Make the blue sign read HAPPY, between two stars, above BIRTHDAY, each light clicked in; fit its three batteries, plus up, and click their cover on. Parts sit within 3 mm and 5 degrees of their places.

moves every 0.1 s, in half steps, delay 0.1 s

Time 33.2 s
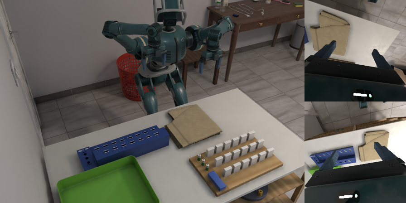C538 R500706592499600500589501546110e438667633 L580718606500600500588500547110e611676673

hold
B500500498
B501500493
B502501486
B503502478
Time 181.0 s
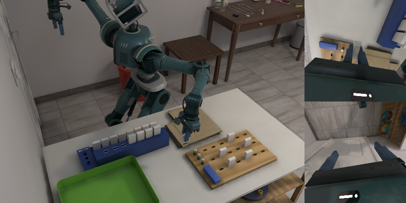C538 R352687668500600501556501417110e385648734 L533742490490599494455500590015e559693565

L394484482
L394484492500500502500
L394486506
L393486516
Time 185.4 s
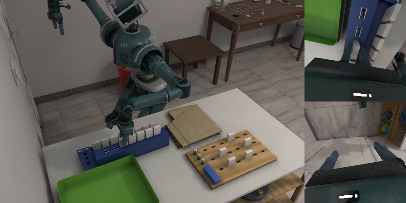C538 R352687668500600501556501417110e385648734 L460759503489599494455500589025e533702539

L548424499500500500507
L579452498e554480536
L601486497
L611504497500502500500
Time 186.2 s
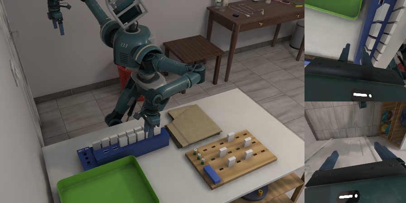C538 R352687668500600501556501417110e385648734 L494746503489599494455500589032e554692558

L611508497e533490554
L611508497e528492550
L609510497e523498545
L611510495e518500536
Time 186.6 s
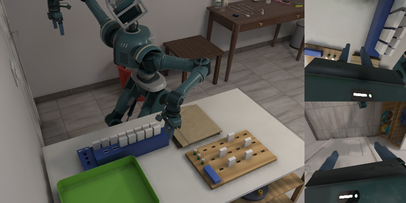C538 R352687668500600501556501417110e385648734 L519748502489599494455500589032e562690570

L609508495e515504532
L609508497e512506526
L611510497e509508521
L609510497
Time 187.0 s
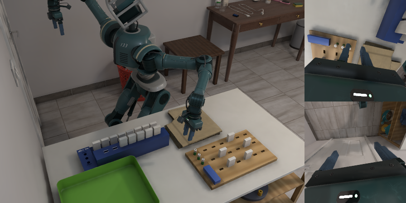C538 R352687668500600501556501417110e385648734 L543750501488599494455500589032e565691578

L611508497
L609508497
L607512498
L601528497500502498500
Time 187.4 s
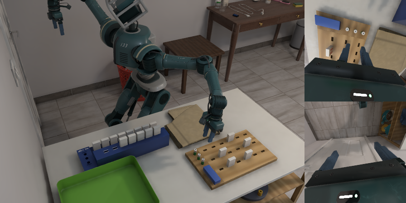C538 R352687668500600501556501417110e385648734 L568752501488599494455500589032e566693578

L588544497
L556554495500500498500e492538473
L522554497
L504534499
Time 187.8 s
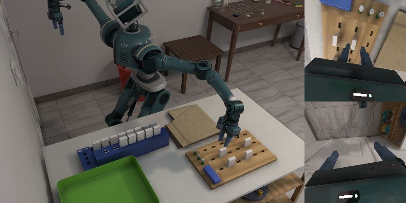C538 R352687668500600501556501417110e385648734 L586761501489599494456500590032e564699573

hold
L500500500
hold
L500504498
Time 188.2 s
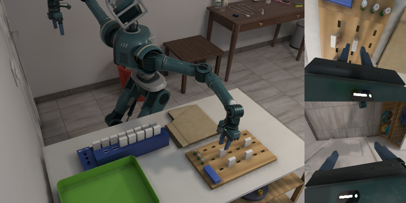C538 R352687668500600501556501417110e385648734 L586765501489599494456500590032e564701572

L500524500
L500546500500500500489
L500556498
L500554500
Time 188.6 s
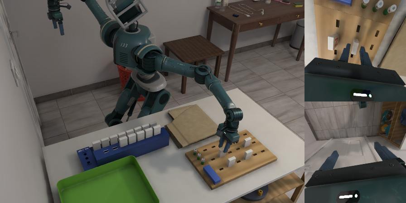C538 R352687668500600501556501417110e385648734 L586770501489599494455500590029e564703572

L500532500500500498500
hold
hold
L500498500500500500479
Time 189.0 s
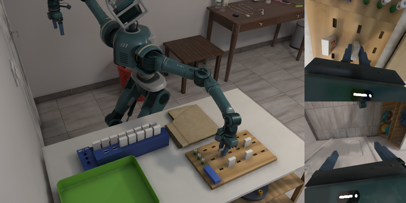C538 R352687668500600501556501417110e385648734 L586778500490599494456501590021e563706571

hold
hold
hold
L502496500
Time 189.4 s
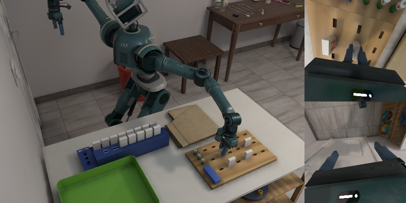C538 R352687668500600501556501417110e385648734 L586778500490599494456501590015e563706571

L502476500
L500448500
L500420500500500500500
L496402501
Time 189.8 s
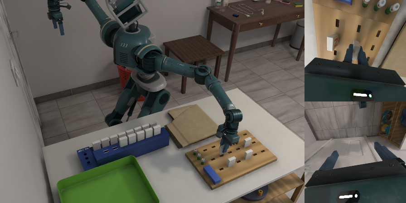C538 R352687668500600501556501417110e385648734 L587770500490599494456501590015e564703572

L486396500e503458510
L470402501e504464514
L441422499e505464517
L415450499e505470519
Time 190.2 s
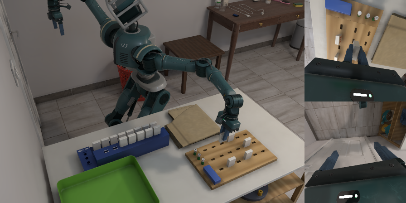C538 R352687668500600501556501417110e385648734 L583750500490599494456501590015e564694574

L399472499
L393486500
L391490499
L392490498
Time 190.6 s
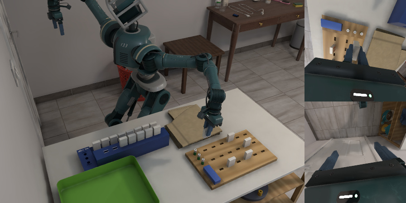C538 R352687668500600501556501417110e385648734 L560742500491599494456501590015e565689578

L391490499e494500485
L391490499
L392490498
L392492498
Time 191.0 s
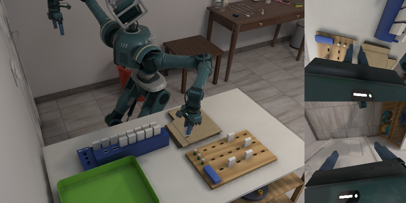C538 R352687668500600501556501417110e385648734 L536740500490599494455501590015e564687575

L392492496
L392490496
L392490498e472514450
L391490501500498502500
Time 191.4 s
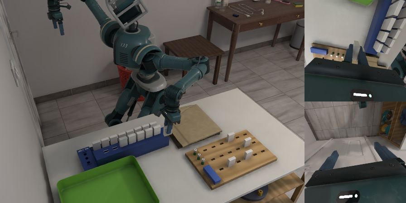C538 R352687668500600501556501417110e385648734 L512738499490599494455501590015e559686566

L391490499
L392490498
L392490498
L392490498
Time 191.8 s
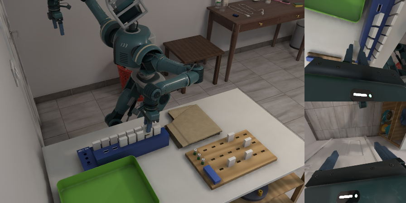C538 R352687668500600501556501417110e385648734 L488735499490599494455501589015e550691553

L392492498
L392494498
L392502498
L403518499
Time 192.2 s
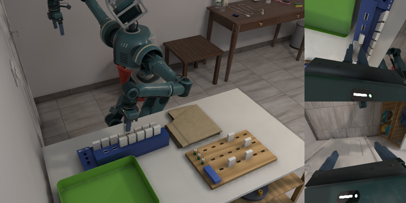C538 R352687668500600501556501417110e385648734 L464734498490599494455500589015e533701539

L427554499
L455582499
L482582499500500502500
L496564501
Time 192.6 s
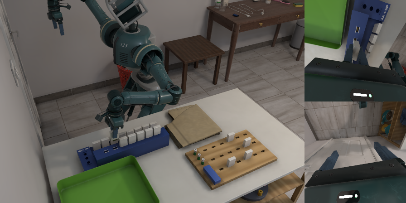C538 R352687668500600501556501417110e385648734 L450747498490599494455500589015e521708534

L500534500
L500510500
hold
hold
hold
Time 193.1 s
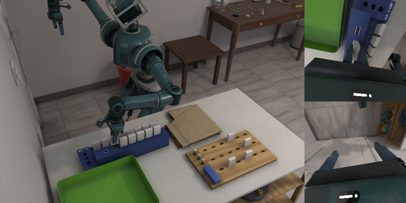C538 R352687668500600501556501417110e385648734 L450753498489599494455500589015e522709534

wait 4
L500510500
L500520498
L500522498
L500518500
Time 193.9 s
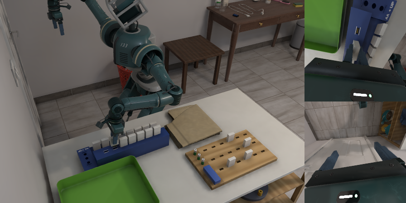C538 R352687668500600501556501417110e385648734 L450755498489599494455500589015e522710534

L500516500
L500516500
L500520500
L500524500
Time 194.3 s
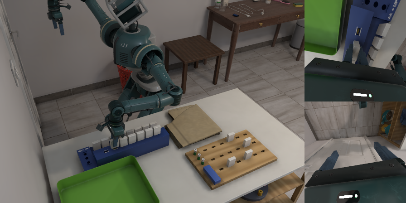C538 R352687668500600501556501417110e385648734 L450759498489599494455500589015e522710534

L500532500
L500536500
L500534498
hold
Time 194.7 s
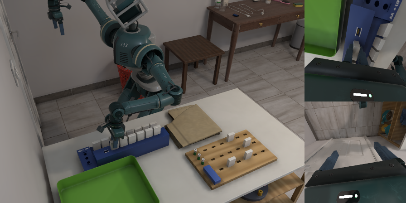C538 R353687669500600501556501417110e385648734 L450761498488599494455500589015e523710535

hold
L500516500
L500504500500502498510
L500500500
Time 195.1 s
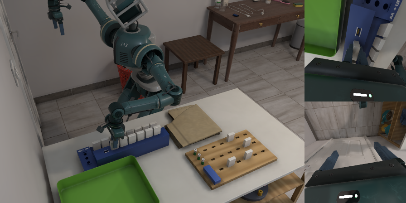C538 R352687668500600501556501417110e385648734 L450761498489599494455500589015e522711535

L500500500500500500500
hold
L500494500
L500474500
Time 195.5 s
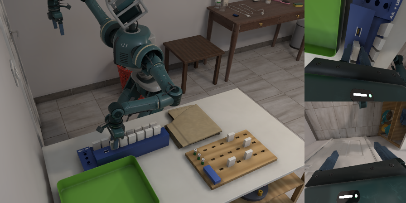C538 R352687668500600501556501417110e385648734 L450761498489599494455500589025e522711534

L500448500
L506420499
L514404498
L542414494
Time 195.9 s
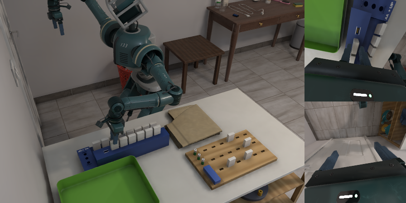C538 R352687668500600501556501417110e385648734 L450751498489599494455500589025e522709534

L571438487500500500507
L595466483
L604488482
L606498482e569458542
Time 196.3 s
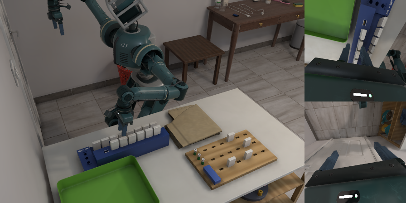C538 R352687668500600501556501417110e385648734 L464736495489599494455501589032e531703538

L608500481
L609500483
L608502490
L609502495
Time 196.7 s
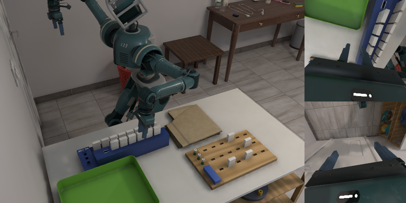C538 R352687668500600501556501417110e385648734 L488736492489599494455500589032e545693548

L608500502e542478550
L606498508e538484549
L605500514e536484553
L605500522e535486555
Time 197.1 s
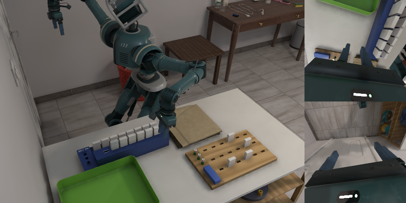C538 R352687668500600501556501417110e385648734 L512736492489599494455500589032e555688560

L606500528e533490558
L602500533e529492556
L601500537e527496557
L599500541e525500559
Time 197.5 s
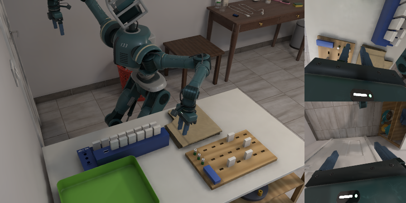C538 R352687668500600501556501417110e385648734 L535736498489599494455500589032e562685573

L600500543
L600500543
L600500543
L598500544
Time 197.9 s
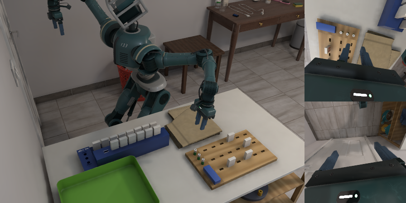C538 R352687668500600501556501417110e385648734 L554736506489599494455500589032e567685585

L598500544e509508535
L600500545e509512529
L600500543e505510521
L597504542
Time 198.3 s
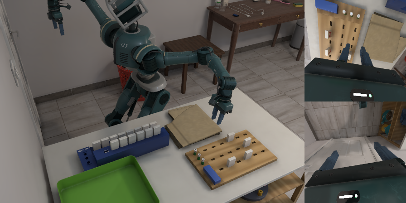C538 R352687668500600501556501417110e385648734 L579736517489599494455500589032e569687593

L595514542
L580542536
L559572525
L534594513
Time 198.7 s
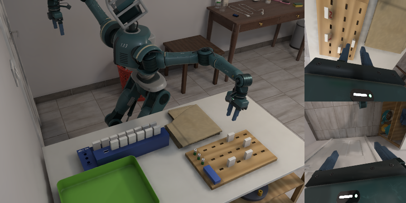C538 R352687668500600501556501417110e385648734 L599741526489599494455500589032e570690595

L513598504
L502586500
L498562498
L500534500
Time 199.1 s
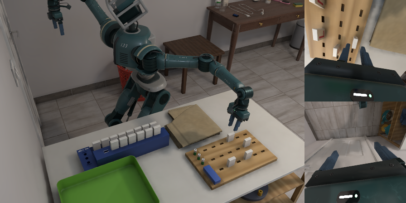C538 R352687668500600501556501417110e385648734 L603759528489599495455500589032e571700595

L500510500
hold
hold
hold
hold
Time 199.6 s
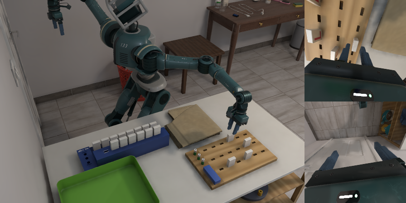C538 R352687668500600501556501417110e385648734 L603765528489599495455500589032e571702595

Re498500500 L500524500500502500500e500520500
L500548500500502500489
L500558500
L498554500
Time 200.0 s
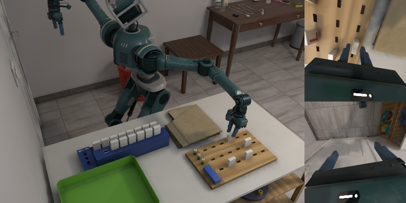C538 R352687668500600501556501417110e385648734 L603772528489599495456500590026e571705595

L498534500
hold
hold
L500498500500500500479
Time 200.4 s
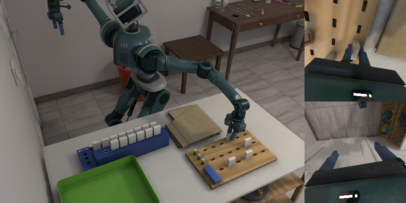C538 R352687668500600501556501417110e385648734 L603778528489599495456500590021e570709594

hold
hold
hold
L500496500
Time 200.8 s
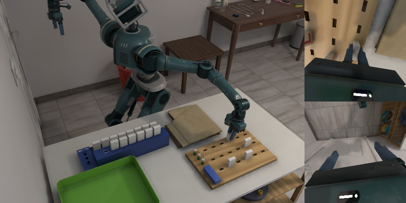C538 R352687668500600501556501417110e385648734 L603778528489599495456500590015e570709594

L500474500
L500448500
L500422500
L500400500
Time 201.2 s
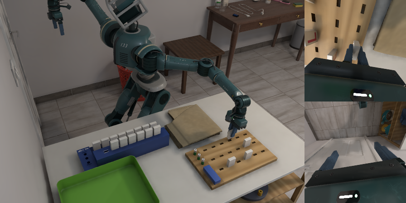C538 R352687668500600501556501417110e385648734 L603770528489599495456500590015e571705595

L500394502e500452502
L498392500e496450501
L493394497e493450497
L483398493e493452493
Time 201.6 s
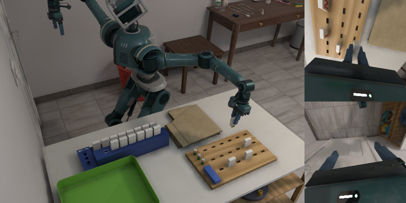C538 R352687668500600501556501417110e385648734 L603749528489599495456500590015e571694596

L455420481e493460495
L426444469
L411472461
L404492456
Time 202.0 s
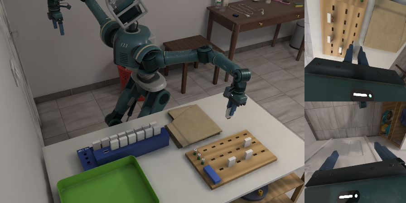C538 R352687668500600501556501417110e385648734 L591730523490599495456500590015e569685595

L400502455
L398504455
L398502455e493498467
L400502455e490498461
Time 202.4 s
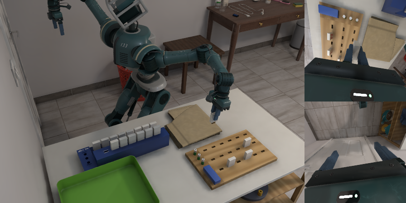C538 R352687668500600501556501417110e385648734 L569730513489599495456500590015e568682591

L400502457e487498455
L398502457e484498450
L398502457500500500500e479496444
L401502459e477500443
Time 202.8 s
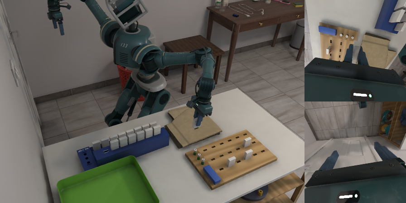C538 R352687668500600501556501417110e385648734 L547730503490599495456500590015e565682582

L399502463
L398500465
L394502470
L393502476
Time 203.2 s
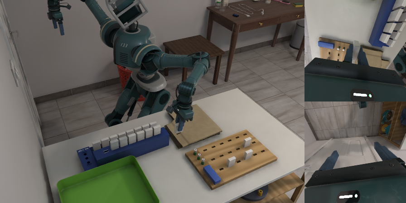C538 R352687668500600501556501417110e385648734 L527731496490599495456500590015e559682569

L394502480
L394502484e461528441
L393502488e456536440
L394500492e453540443
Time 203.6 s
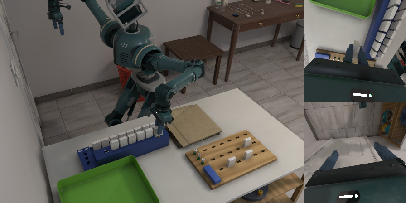C538 R352687668500600501556501417110e385648734 L501731491490599495456500590015e551686556

L394500496e447548443
L393502500
L391502505
L392502507
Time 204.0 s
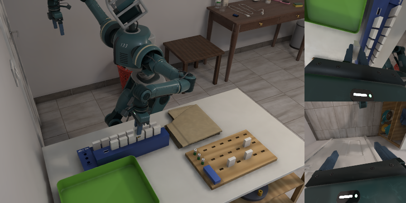C538 R352687668500600501556501417110e385648734 L480731490490599494456500590015e538697543

L392502507500498502500
L392504507
L394514506500500500500e409526474
L402532507e427512483
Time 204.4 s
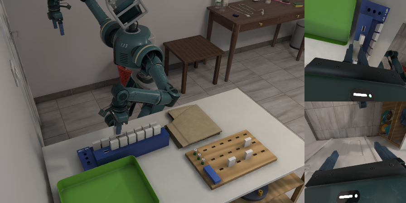C538 R352687668500600501556501417110e385648734 L453732492489599495455500589015e518710533

L428562505
L460586502
L484582500
L496564501
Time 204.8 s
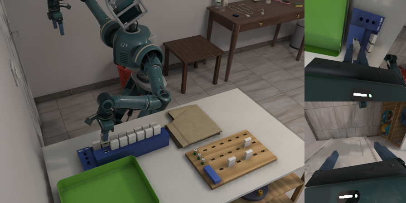C538 R352687668500600501556501417110e385648734 L440747493490599495455500589015e507715531

L500534500
L500512500
hold
hold
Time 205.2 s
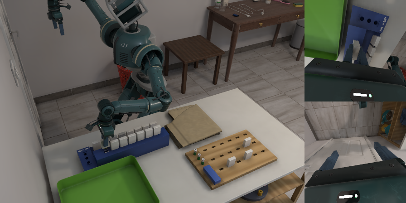C538 R352687668500600501556501417110e385648734 L439753493489599495455500589015e508717531

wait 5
L500508500498500500500
L500518500
L500520500
L500518500
L500518500
